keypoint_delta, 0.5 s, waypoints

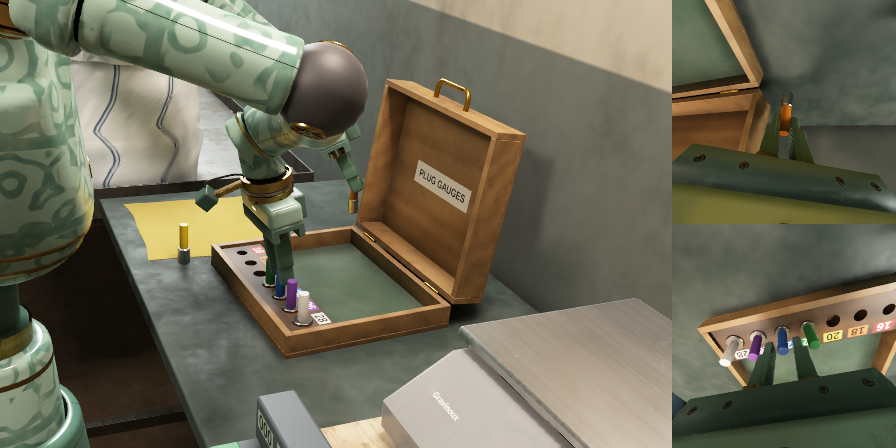R -42 535 1096, 17 98 8, -44 0 90, 25. L 68 509 1406, 48 88 1, -1 -1 100, 13. Base. Camera 1426, 3 39 92, 100 -7 0

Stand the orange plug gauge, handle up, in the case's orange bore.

R513443444516499510474499518 L401478340459517498465517524 B500500500
